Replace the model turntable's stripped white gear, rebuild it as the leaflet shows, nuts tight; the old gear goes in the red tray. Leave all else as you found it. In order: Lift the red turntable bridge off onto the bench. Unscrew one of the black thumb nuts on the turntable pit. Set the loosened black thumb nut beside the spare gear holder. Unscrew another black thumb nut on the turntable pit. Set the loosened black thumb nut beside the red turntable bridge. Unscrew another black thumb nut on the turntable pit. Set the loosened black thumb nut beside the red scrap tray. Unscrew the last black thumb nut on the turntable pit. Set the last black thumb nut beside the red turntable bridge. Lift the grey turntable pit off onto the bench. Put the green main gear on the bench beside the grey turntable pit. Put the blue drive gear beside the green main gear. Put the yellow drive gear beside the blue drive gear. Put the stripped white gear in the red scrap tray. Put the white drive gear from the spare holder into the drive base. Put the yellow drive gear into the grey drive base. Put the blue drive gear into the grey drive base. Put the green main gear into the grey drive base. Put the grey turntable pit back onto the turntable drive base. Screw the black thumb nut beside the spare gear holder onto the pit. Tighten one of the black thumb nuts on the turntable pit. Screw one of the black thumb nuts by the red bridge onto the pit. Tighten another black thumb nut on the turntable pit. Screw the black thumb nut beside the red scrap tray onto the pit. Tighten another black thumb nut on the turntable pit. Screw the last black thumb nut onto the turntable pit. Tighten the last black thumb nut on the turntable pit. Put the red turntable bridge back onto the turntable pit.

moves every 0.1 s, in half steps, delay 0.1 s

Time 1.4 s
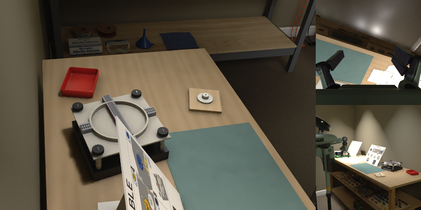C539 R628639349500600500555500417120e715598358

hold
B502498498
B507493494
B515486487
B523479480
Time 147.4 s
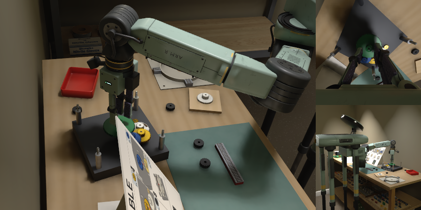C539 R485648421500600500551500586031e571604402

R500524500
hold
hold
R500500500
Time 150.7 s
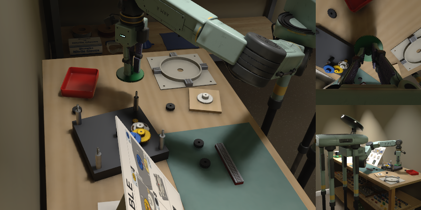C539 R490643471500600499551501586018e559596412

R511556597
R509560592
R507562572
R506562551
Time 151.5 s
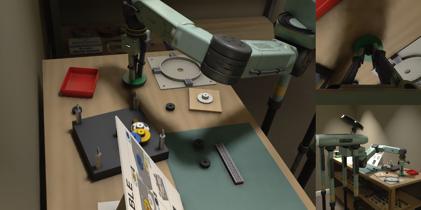C539 R493666496500600500551500586018e545602422

R500510500
hold
hold
R500502500500500500513
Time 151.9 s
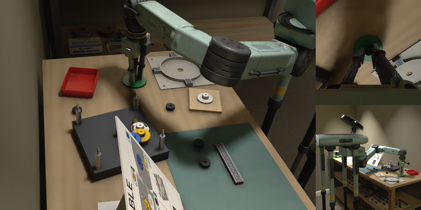C539 R493668496500600500551500586018e545604422

hold
hold
hold
hold
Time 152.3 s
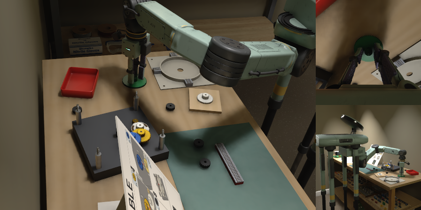C539 R493668496500600500551500586031e545604422

hold
R501482496500498500500
R500450487500494500500
R500426466500484500500
R501424439500470500500
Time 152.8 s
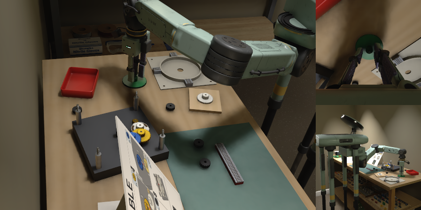C539 R493664495500600500549500587031e546602421

R499432414500456500500
R500436403502452499500e559476462
R501444401500452500500e555486463
R501452394499450498500e548508461
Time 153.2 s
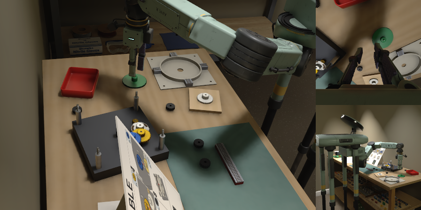C539 R493649479499600500524500597031e556595415

R501464392499448498500e545510464
R499474387499448498500e550504467
R500482384497450499500
R500492384498450501500
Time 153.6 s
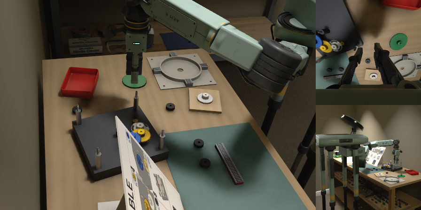C539 R493641457500600501488499599031e567596407

R500498384500450500500
R501500382500450500500
R500498384499452498500
R500498384497452499500
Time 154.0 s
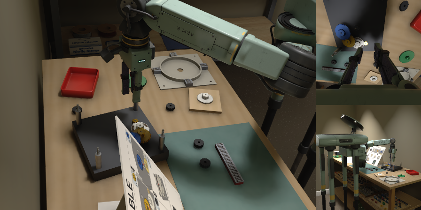C539 R493639433500600501455499589031e577595403

R501506405498454501500
R502518434498456501500
R500520466498466501500
hold
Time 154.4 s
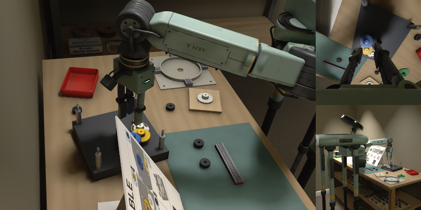C539 R494641413500600501428500569031e582595401

hold
hold
R500500500500500500500
hold
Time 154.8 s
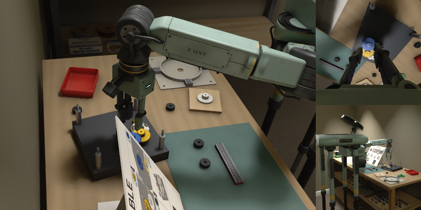C539 R493642412500600500423500564031e582595401

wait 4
R500522500
R501544502
R502552499
R500542500
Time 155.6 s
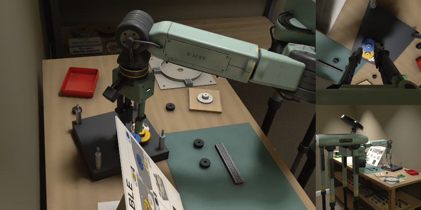C539 R494646412500600500423500563031e582597400

R500532500
R500524500
R500512500
hold
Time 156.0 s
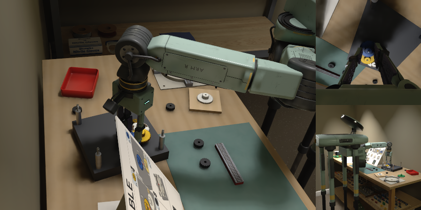C539 R494654412500600500423500564031e583600399

hold
R500500500500500500469
hold
hold
hold
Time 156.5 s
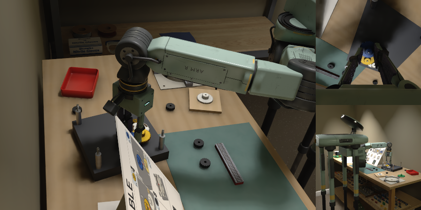C539 R494654412500600500423500564027e583601398

hold
hold
hold
hold
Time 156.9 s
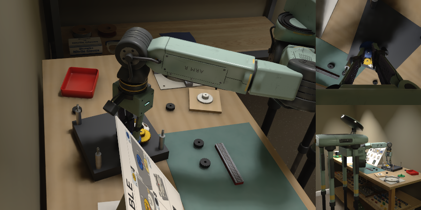C539 R494654412500600500423500564017e583601398

R500492500
R500480500
R500472500
R500470500
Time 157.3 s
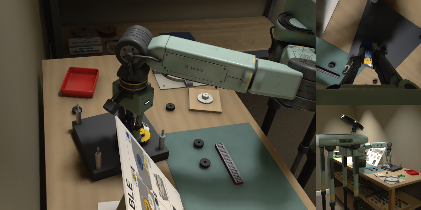C539 R494652412500600500423500564017e583600399

R500476500
hold
hold
hold
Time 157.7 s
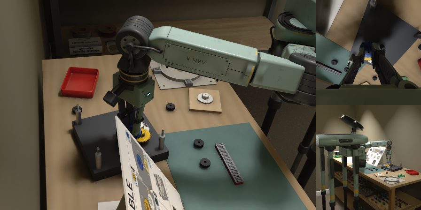C539 R494648412500600500423500564017e583598400

R499472509
R497446522
R491448556
R488474586
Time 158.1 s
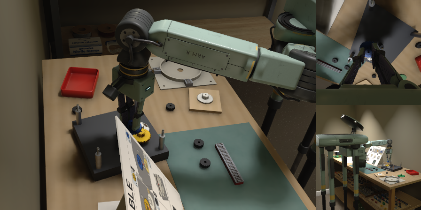C539 R493642414500600500423500564017e582595401

R484490604
R482494607
R484496606e455498523
R482500607e445520518
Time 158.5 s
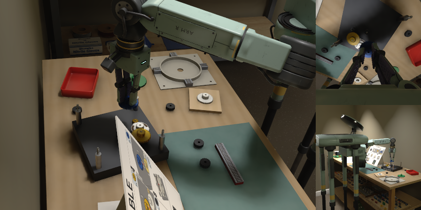C539 R490639433500600500423500564017e575591405

R482508607e442524521
R483516602e445512526
R486534599
R486550591
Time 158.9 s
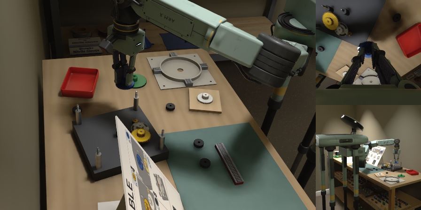C539 R487640455500600500423500564017e564594410

R487570576
R490578560
R495578542
R496568527
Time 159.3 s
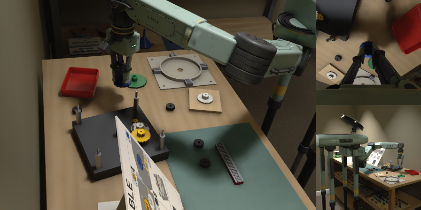C539 R484653471501600500423501564017e554598415

R498556513
R499544504
R500530500
R500520500
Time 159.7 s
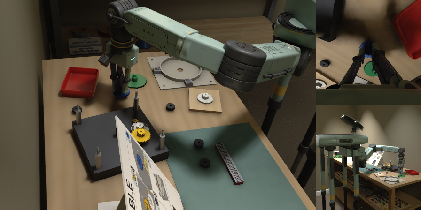C539 R483665475500600500423500564017e551602415

R500508500
hold
hold
R500500500500500500513
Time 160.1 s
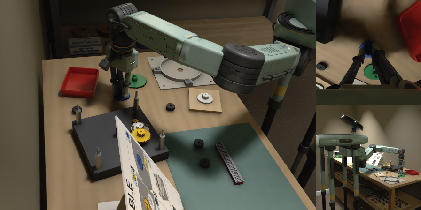C539 R483668475500600500423500564017e551604415

hold
hold
hold
R499494498
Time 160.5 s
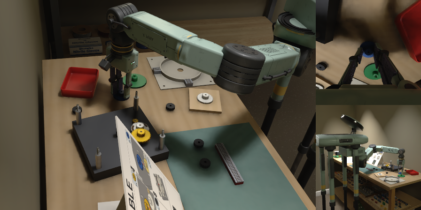C539 R483668475500600500423500564030e551604415

R501468496500506500500
R503438491500516500500
R508420479500540500500
R511418463500562500500
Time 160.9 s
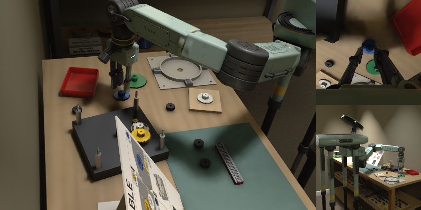C539 R484659473500600500428500569030e552601415

R512428452500574500500
R512438448500580500500e525504479
R515452444499580498500e524512477
R518466439499578498500
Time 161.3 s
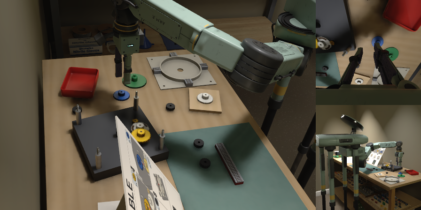C539 R486645464499600501473499596030e558599412

R518476433500580500500
R519484431500580500500
R520492426498578501500e544502473
R521498424497578499500e549494476
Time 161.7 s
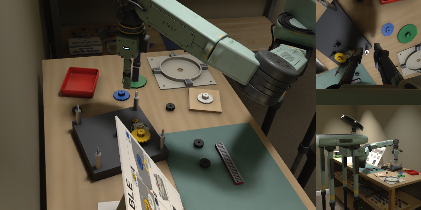C539 R491640450500600501528499596030e565602406

R523500423500578500500e549494477
R523502423500578500500e549498477
R523502421500580500500e546506479
R521502422497580499500e542504482
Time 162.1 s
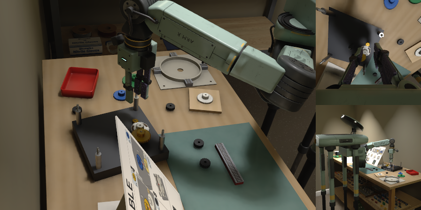C539 R495640434499600501575500566030e575602401

R519504424499578498500e542498486
R519508431500576500500e537504486
R513516456500564500500
R506522481498550501500e512512492
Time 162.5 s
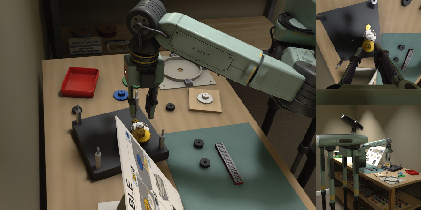C539 R500642419500600501598500518030e583603398

R499518498498528501500e504500499
Re503494501
R500500500500502500500
hold
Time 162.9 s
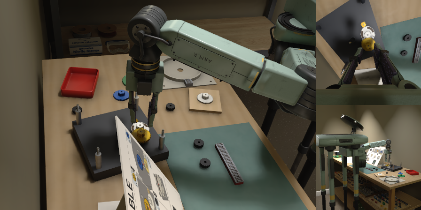C539 R500644418500600500600500501030e585604397

hold
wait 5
R500522500
R500544500
R497552499
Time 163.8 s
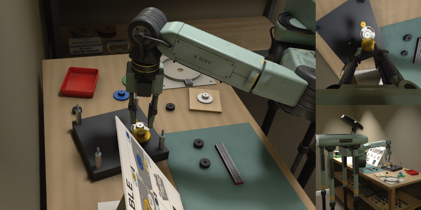C539 R500647418500600500600500501030e585604396

R497542499
R500532500
R502524499
hold
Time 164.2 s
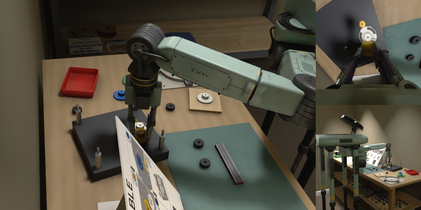C539 R499655418500600500600500501030e585609395

R500504500
hold
R500500500500500500470
hold
hold
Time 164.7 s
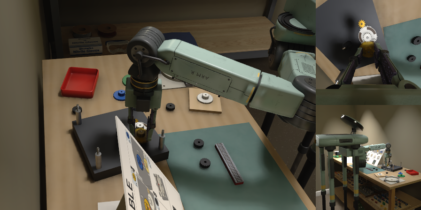C539 R500656418500600500600500501029e586610395

hold
hold
hold
hold
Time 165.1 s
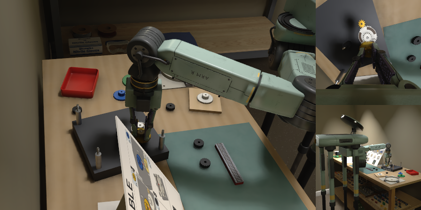C539 R500656418500600500600500501018e586610395

hold
R500492500
R500480500
R498472501
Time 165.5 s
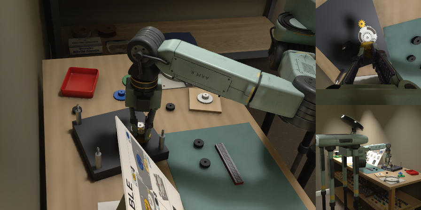C539 R500656418500600500600500501017e586609395

R500470500
R500476500
hold
hold
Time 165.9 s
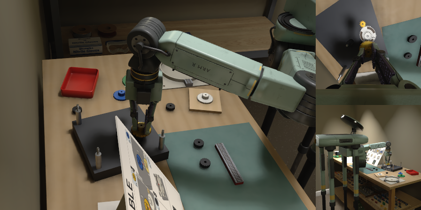C539 R500650418500600500600500501017e585607396

hold
R501466508
R501436523
R502436558
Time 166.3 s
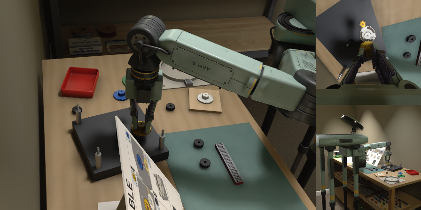C539 R500648419500600500600500501017e585606396

R505462591
R505484612
R504492616
R505498618
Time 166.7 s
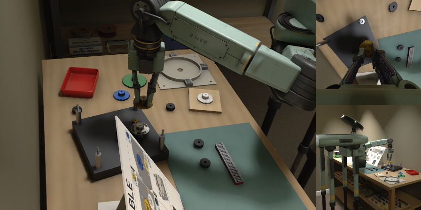C539 R500639435500600499600500501017e581599400

R506502620
R507514618
R504530610
R504558589
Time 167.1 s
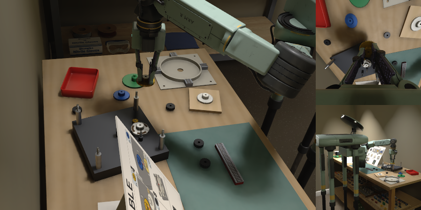C539 R501640459500600499600500501017e571596405

R503582566
R503594541
R501586523
R499570511
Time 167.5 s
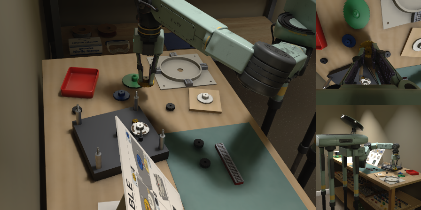C539 R502655474500600500600500501017e563599408

R499554504
R500536500
R500522500
R499510498
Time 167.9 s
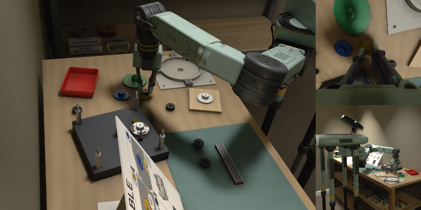C539 R502666475500600500600500501017e561605407

hold
hold
hold
R500500500500500500513
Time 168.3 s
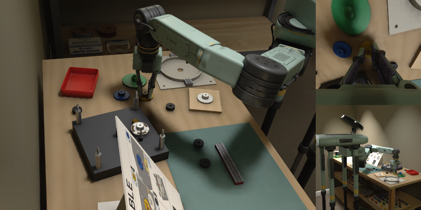C539 R502668475500600500600500501017e561605407

hold
hold
hold
hold
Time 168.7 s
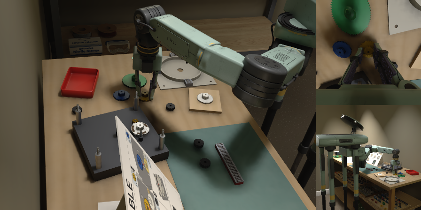C539 R502668475500600500600500501030e561605407

hold
R500496500
R499468498
R500436494
R499410485
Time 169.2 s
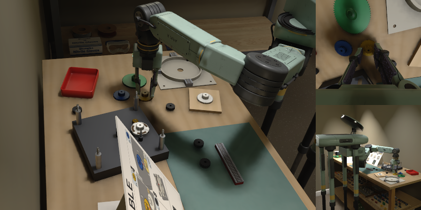C539 R502664475500600500600500501030e562604407

R500402473
R496410451
R495428426499498498500
R492454406
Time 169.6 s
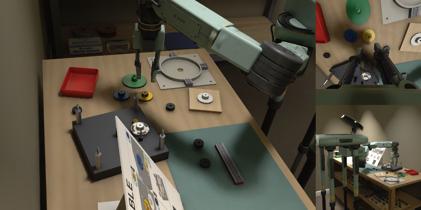C539 R501645468499600500600501501030e566597407

R492476393
R492494391
R492500387
R493506389
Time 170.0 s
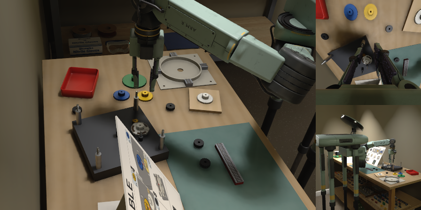C539 R500640446500600501600500502030e575598402

R492510393498498501500
R495528426
R498540461
R498532486
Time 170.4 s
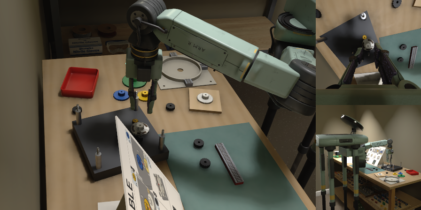C539 R499644428500600500600500502030e582602398

R499514496
hold
R501500502500500500500
R500500500
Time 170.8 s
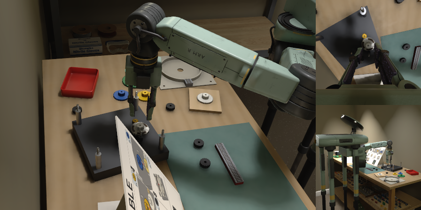C539 R499647427500600500600500502030e582604397

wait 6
R500522500
R500542500
R500552500
R498542501
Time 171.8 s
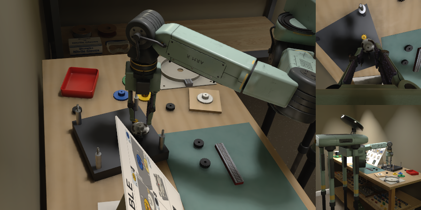C539 R499652427500600500600500502030e582606397

R500532500
R500524500
hold
R500504500
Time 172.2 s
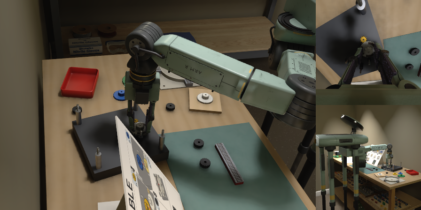C539 R499659427500600500600500502030e583610396

R500500500
R500500500500500500470
hold
hold
hold
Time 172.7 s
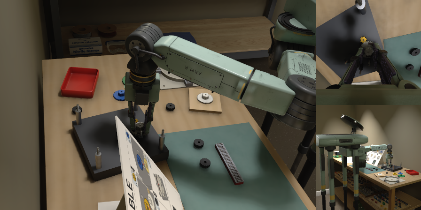C539 R499659427500600500600500502021e583610396

hold
hold
hold
hold
